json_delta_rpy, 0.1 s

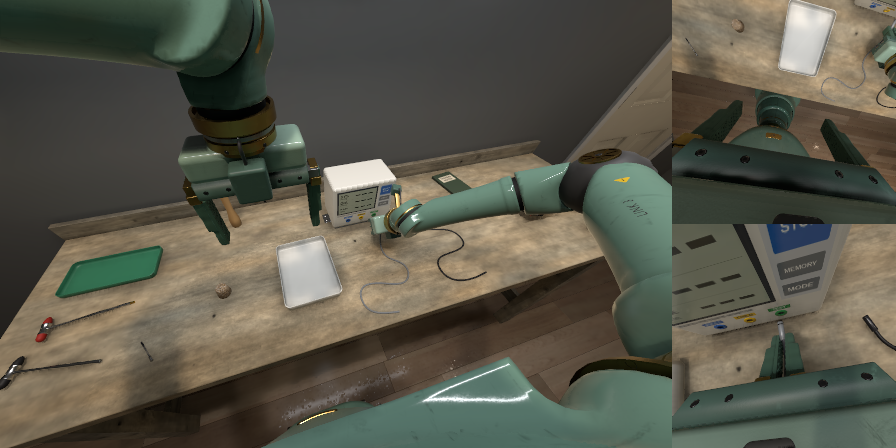R 560 -286 885, 65 1 -76, 1 -100 0, 6. L 349 7 1194, 0 0 -100, 0 -100 0, 110. Camera 128 -22 1416, 65 -19 -74, -27 -96 0

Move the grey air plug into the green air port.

{"right": {"position": {"x": 1.6, "y": -0.9, "z": 0.2}, "grip": 0.00}}
